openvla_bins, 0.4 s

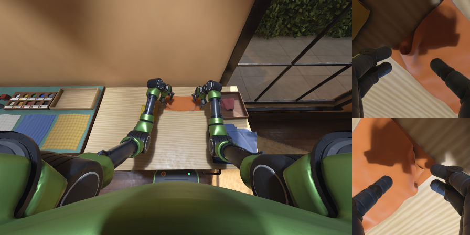R 172 -120 928, 0 46 89, 73 61 -32, 49, tips 0 -33 145, 12 32 147, -12 33 147. L -70 -131 924, 0 47 88, 78 -56 29, 50, tips 0 34 145, 12 -33 147, -12 -33 147. Base. Head 0 62. Camera 1625, 0 -47 -88

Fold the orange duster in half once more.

106 120 124 128 115 103 97 128 129 128 128 128 128 128 127 128 85 130 101 129 136 142 101 128 128 128 128 128 128 128 128 128 128 128 128 128 128
